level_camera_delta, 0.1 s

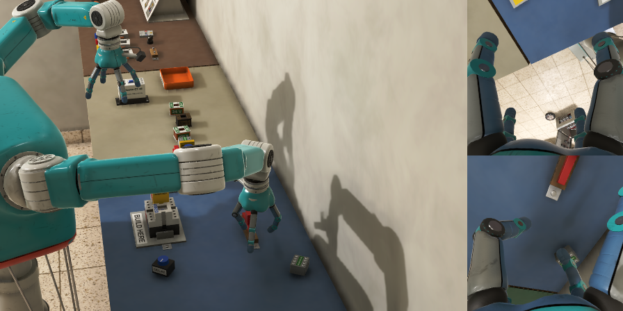R 60 1065 1483, 4 100 9, 98 -2 -19, 49, tips 0 -31 123, 96 0 109, 0 31 123, -95 0 109. L -330 869 1860, 0 100 0, 53 0 -85, 126, tips 0 73 123, 73 0 123, 0 -73 123, -73 0 123. Base. Camera 1162, 0 50 86, 100 0 0

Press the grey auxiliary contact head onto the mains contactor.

R549515474502509500501t500500500i500500500m500500500r500500500 L500500500 B500500500
